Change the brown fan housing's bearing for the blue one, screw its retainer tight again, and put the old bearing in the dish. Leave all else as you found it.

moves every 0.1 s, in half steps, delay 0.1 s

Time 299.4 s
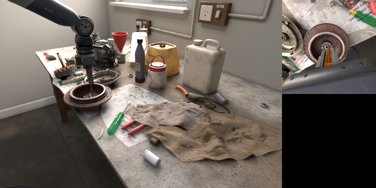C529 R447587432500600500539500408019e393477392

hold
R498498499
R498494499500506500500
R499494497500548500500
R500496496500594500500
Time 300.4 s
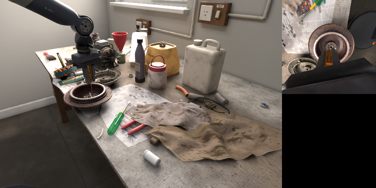C529 R447587432500600500425500434019e393476392

R497498496500618500500
R499498497500618500500
R499500497500618500500
R499500497500618500500
R497498496502618501500
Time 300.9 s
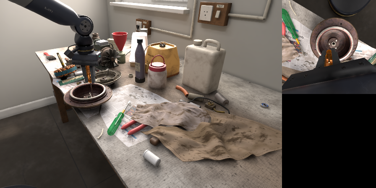C529 R446587431500600500408500539019e393476392

R496498498502618501500
R498498499500620500500
R498498499500618500500
R498498499500616500500
R498498499500618500500
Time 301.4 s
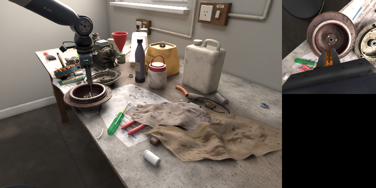C529 R446587431500600500484500599019e392476392

R498498499500620500500
R498498499500616500500
R498498499500616500500
R500498500500618500500
R500498500500618500500
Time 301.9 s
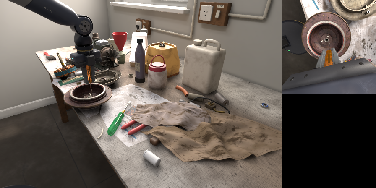C529 R446587432500600500582500558019e392476392

R500500500501620498500
R500500500501618498500
R500498500502618501500
R501498498502610501500
R499504497500568500500
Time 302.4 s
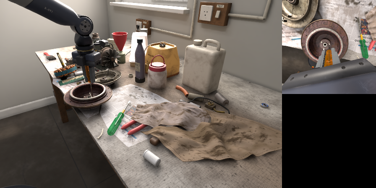C529 R447587432500600501583501444019e393476392

R498508499498516499500
R498506499500454500500
R498506499500406500500
R497506496500384500500
R497506496500378500500
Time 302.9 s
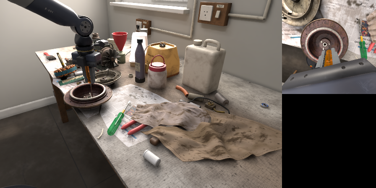C529 R446587432500600500599500488019e393477392

R499506497500378500500
R499506497500380500500
R499506497500380500500
R499506497501378498500
R499506497501380498500
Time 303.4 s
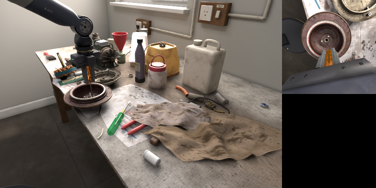C529 R446587432500600500554500584019e393476392

R501506498500380500500
R501506498500378500500
R501506498500378500500
R501506498500380500500
R501506498500378500500
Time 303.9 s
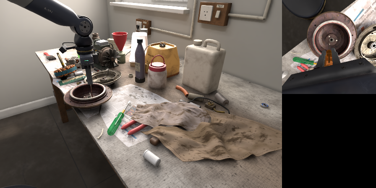C529 R446587431500600500448500586019e393476392

R501506498502378501500
R500506500502380501500
R500506500501380498500
R500504500501380498500
R500504500500380500500
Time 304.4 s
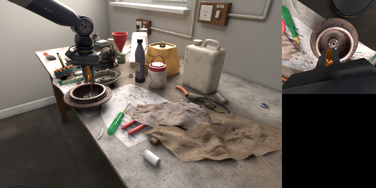C529 R447587431500600500400500501019e393476392

R500506500500380500500
R498506499500380500500
R498506499500380500500
R498506499500378500500
R498506499500380500500
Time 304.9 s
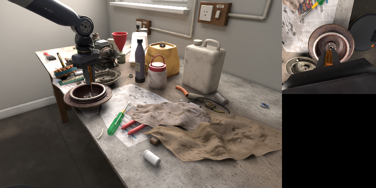C529 R447587432500600500466500406019e393477392

R498506499500380500500
R498506499500388500500
R498506499500430500500
R498506499500474500500
hold
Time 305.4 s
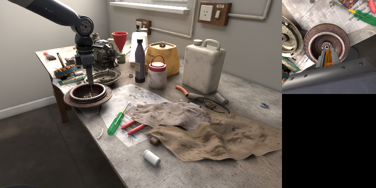C529 R447587432500600500539500408019e393477392

hold
R499500497
R499494497500506500500
R499494497500548500500
R499496497500594500500
R499498497500614500500
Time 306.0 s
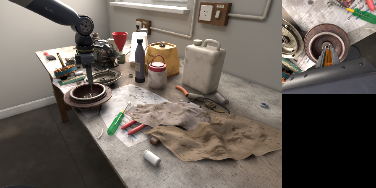C529 R447587432500600500515500401019e393476392

R499498497500616500500
R499498497500616500500
R499498497500618500500
R499498497500618500500
R499498497500620500500
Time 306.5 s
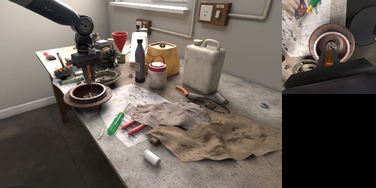C529 R447587432500600500425500434019e393476392

R499498497500618500500
R497498496500616500500
R497498496500618500500
R498498499500618500500
R498500499500618500500
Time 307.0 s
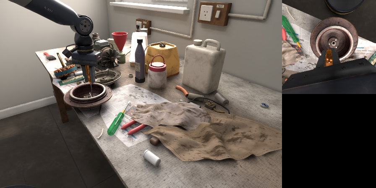C529 R446587431500600500413500548019e393476392

R496500498502620501500
R496498498502618501500
R498498499500618500500
R498498499500618500500
R498498499500620500500
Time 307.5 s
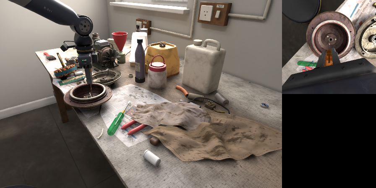C529 R446587431500600500506500600019e392476392

R500498500500618500500
R500498500500618500500
R498498499500618500500
R498498499500618500500
R500498500500618500500
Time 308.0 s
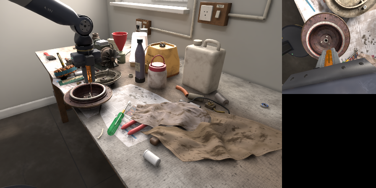C529 R446587432500600500592500538019e392476392

R500498500500618500500
R500498500500618500500
R501500498500610500500
R501504498500568500500
R499508497501516498500
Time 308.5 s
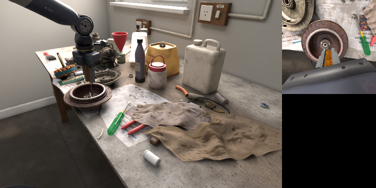C529 R447587432500600500579500439019e393477392

R496506498501454498500
R496506498500406500500
R498506499500384500500
R499506497500380500500
R499506497500380500500
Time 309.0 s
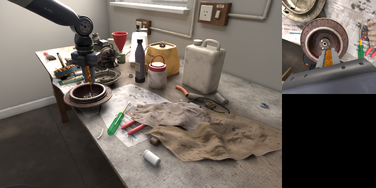C529 R446587432500600500599500488019e393476392

R499506497500378500500
R499506497501380498500
R499506497501380498500
R499506497500380500500
R501506498500380500500
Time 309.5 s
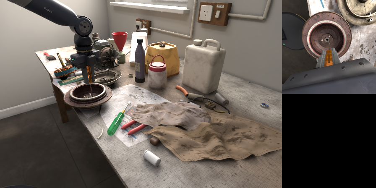C529 R446587431500600500545500589019e393476392

R501506498500378500500
R501504498500378500500
R501504498501380498500
R501504498503380499500
R501504498502380501500
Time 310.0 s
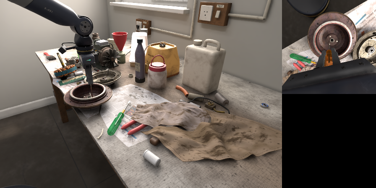C529 R446587431500600500448500585019e393476392

R500504500500378500500
R500504500501380498500
R500504500500380500500
R500504500500380500500
R500506500500378500500
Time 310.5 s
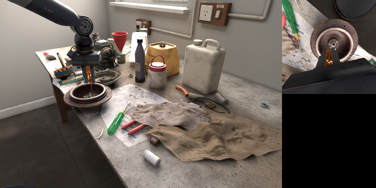C529 R447587431500600500402500479019e393477392

R497506501500380500500
R497506501500380500500
R498506499502380501500
R498506499502380501500
R498506499500380500500
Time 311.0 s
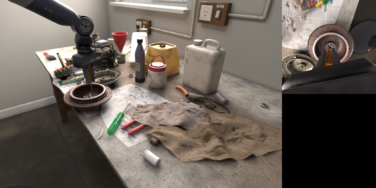C529 R447587432500600500466500406019e393477392

R498506499500386500500
R498506499500428500500
hold
hold
hold
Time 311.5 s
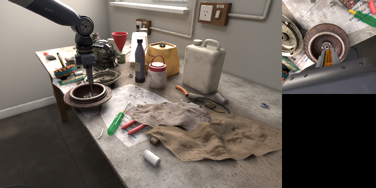C529 R447587432500600500539500408019e393477392

R499500497
R497494496500506500500
R499494497500548500500
R499496497500592500500
R499498497500614500500
R499498497500616500500
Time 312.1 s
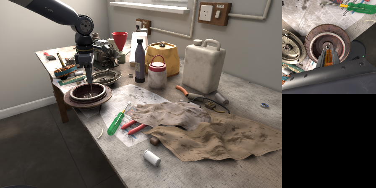C529 R447587432500600500493500400019e393476392

R501498498500618500500
R499498497500618500500
R499498497500618500500
R499498497500618500500
R499498497500618500500
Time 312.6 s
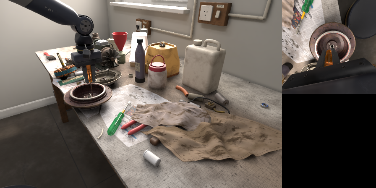C529 R447586431500600500407500462019e393476392

R497498496500618500500
R497498496500618500500
R496500498500618500500
R498500499500620500500
R498498499500618500500
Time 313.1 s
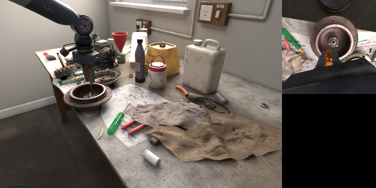C529 R446587431500600500426500567019e392476392

R498498499502618501500
R498498499502616501500
R498498499500618500500
R498498499500618500500
R498498499500616500500
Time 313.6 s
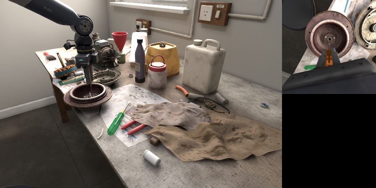C529 R446587432500600500528500596019e392476392

R498498499500618500500
R500498500500618500500
R500498500500618500500
R500498500500618500500
R500498500500618500500
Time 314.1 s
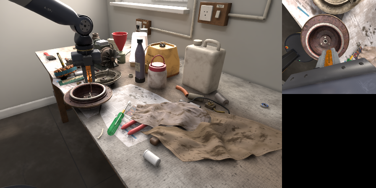C529 R446587432500600500596500527019e392476392

R499500497500618500500
R499500497500610500500
R499504497500568500500
R498508499500514500500
R498506499500454500500
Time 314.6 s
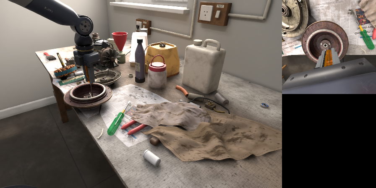C529 R446587432500600500577500437019e393476392

R498506499500406500500
R498506499500384500500
R499506497501380498500
R499506497503380499500
R499506497502380501500
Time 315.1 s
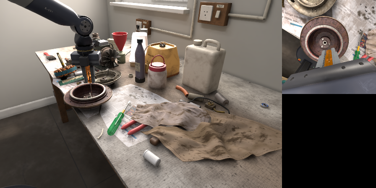C529 R446587432500600500598500521019e393476392

R498506499500380500500
R498506499501380498500
R499506497501378498500
R499506497500378500500
R499506497500380500500
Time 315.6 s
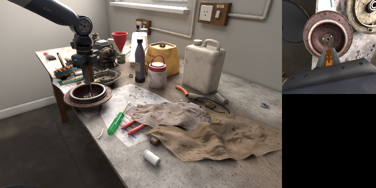C529 R446587431501600500524500597019e392476392

R499506497500380500500
R500506500500380500500
R500506500499380502500
R500506500500378500500
R500506500502378501500
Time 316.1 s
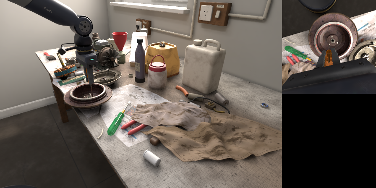C529 R446587431500600500431501572019e393476392

R500506500502378501500
R500506500500378500500
R498506499500380500500
R498506499500378500500
R498506499500380500500
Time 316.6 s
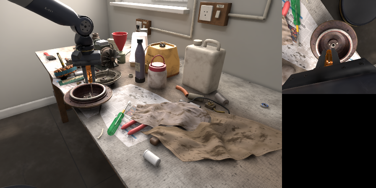C529 R447587431500600500410500457019e393476392

R498506499500380500500
R498506499500380500500
R498506499500380500500
R498506499500380500500
R498506499500388500500
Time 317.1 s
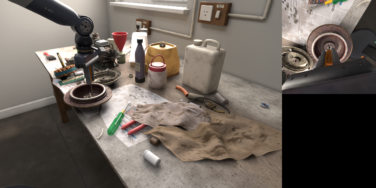C529 R447587432500600500499500400019e393477392

R498506499501428498500
hold
R499506497500494500500
hold
hold
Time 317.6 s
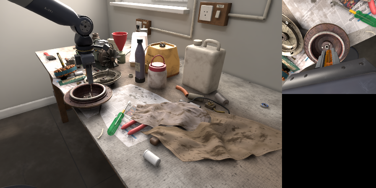C529 R446587432500600500540500408019e393477392

hold
R499500497
R499494497500506500500
R499494497500548500500
R501496498500594500500
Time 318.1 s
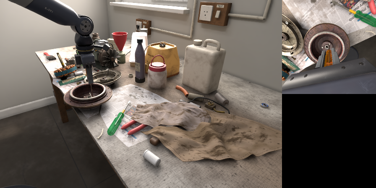C529 R447587432500600500533500406019e393476392

R501498498500614500500
R499498497500616500500
R497498496500618500500
R499498497500618500500
R499498497500618500500
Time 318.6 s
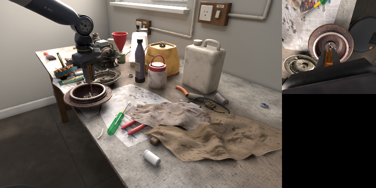C529 R447586432500600500441500419019e393476392

R499498497500618500500
R497498496500618500500
R497498496500618500500
R499498497502616501500
R498498499502618501500
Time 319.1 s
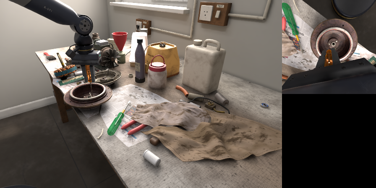C529 R446586431500600500402500518019e392476392

R498498499500620500500
R498498499500618500500
R498498499502616501500
R496498498502618501500
R498498499500620500500
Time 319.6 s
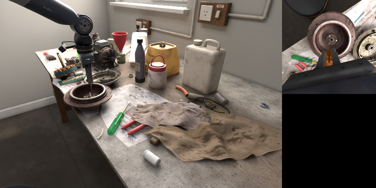C529 R446586431500600501483499599019e392476391

R498500499500618500500
R498500499500616500500
R498498499500618500500
R500498500502620501500
R500498500502618501500
